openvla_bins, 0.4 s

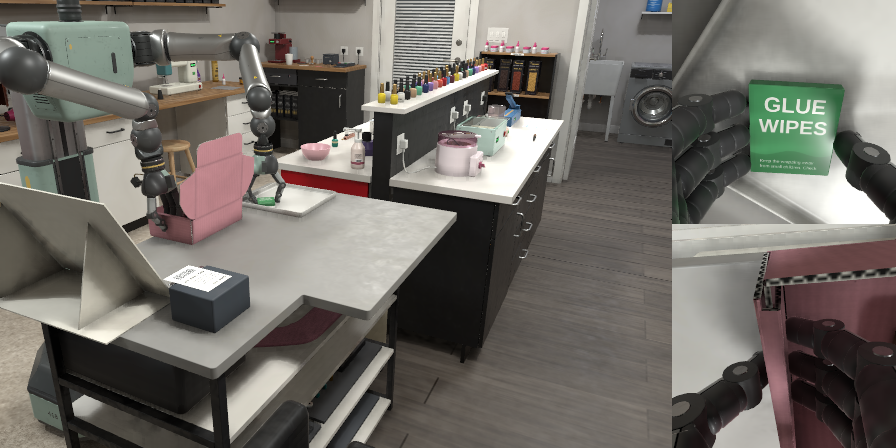R -454 -1 1494, 14 95 29, 44 -32 84, 4, tips 0 -13 145, 23 9 147, 0 9 146, -23 9 146. L -229 -82 1781, -2 94 35, 99 -3 15, 53, tips 0 41 144, 23 -32 146, 0 -29 146, -23 -29 147. Base. Camera 588, 1 -93 -36

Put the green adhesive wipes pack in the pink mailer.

128 128 128 128 128 128 0 128 128 128 128 128 128 128 128 128 128 128 128 129 123 126 128 128 128 106 128 131 128 128 129 128 128 126 129 128 124 128 128 128 128
